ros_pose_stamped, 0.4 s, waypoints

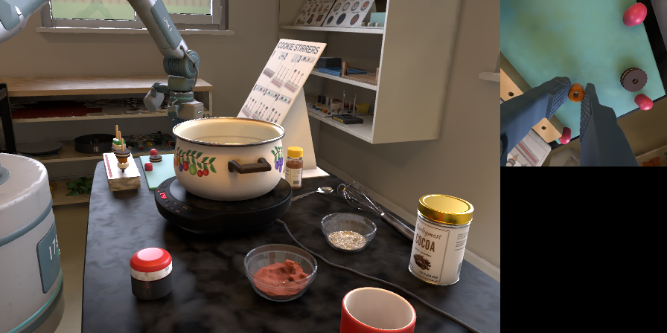R 461 469 41, -2 3 -100, -69 72 4, 20. Base. Camera 284 -710 397, 29 90 -32, 95 -30 2
pose: {position: {x: 0.4609, y: 0.4688, z: 0.0408}, orientation: {x: 0.375, y: -0.927, z: -0.017, w: 0.006}}
gripper: {position: 0.0197}
base: {forward: 0.0000, left: 0.0000, turn_left: 0.000}

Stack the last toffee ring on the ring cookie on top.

pose: {position: {x: 0.3583, y: 0.4041, z: 0.1490}, orientation: {x: 0.375, y: -0.927, z: -0.017, w: 0.006}}
gripper: {position: 0.0159}
base: {forward: 0.0000, left: 0.0000, turn_left: 0.001}
